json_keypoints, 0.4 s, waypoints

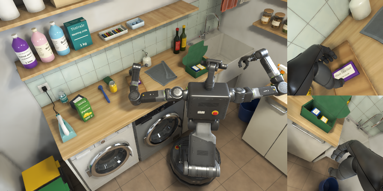R 411 -342 204, 1 0 -100, 81 58 1, 25, tips 15 27 125, 24 67 125, 6 67 125, -10 40 66, -22 39 60. L 381 610 95, 0 0 -100, -87 -49 0, 60, tips 15 -9 124, 21 -84 126, 5 -85 125, -13 -85 122, -27 -87 109. Base. Camera -1114 263 1401, 69 13 -72, 12 -99 -8
{"right": {"points": [410.5, -341.7, 324.4, 392.8, -354.6, 204.3, 429.5, -328.5, 204.5], "thumb": [14.6, 27.1, 124.8], "index": [23.6, 66.9, 125.4], "middle": [5.9, 67.2, 125.2], "ring": [-9.9, 40.3, 65.9], "little": [-21.7, 39.3, 59.6]}, "left": {"points": [380.9, 610.0, 214.9, 345.8, 590.1, 95.0, 415.8, 629.6, 94.9], "thumb": [14.7, -9.0, 124.3], "index": [21.2, -84.3, 125.7], "middle": [4.5, -84.5, 125.2], "ring": [-12.6, -85.5, 121.9], "little": [-27.2, -86.8, 109.5]}, "base": [0.0, 0.0, 0.000]}

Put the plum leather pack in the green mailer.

{"right": {"points": [410.7, -342.2, 324.2, 392.8, -354.9, 204.1, 429.6, -328.8, 204.3], "thumb": [14.7, 27.1, 124.8], "index": [23.6, 66.7, 125.3], "middle": [5.9, 67.3, 125.2], "ring": [-9.9, 40.3, 66.0], "little": [-21.5, 39.3, 59.8]}, "left": {"points": [377.3, 614.8, 144.4, 342.3, 594.7, 24.4, 412.2, 634.9, 24.4], "thumb": [14.7, -9.2, 124.3], "index": [21.2, -84.5, 125.7], "middle": [4.6, -84.7, 125.2], "ring": [-12.6, -85.8, 121.8], "little": [-27.2, -86.1, 109.4]}}
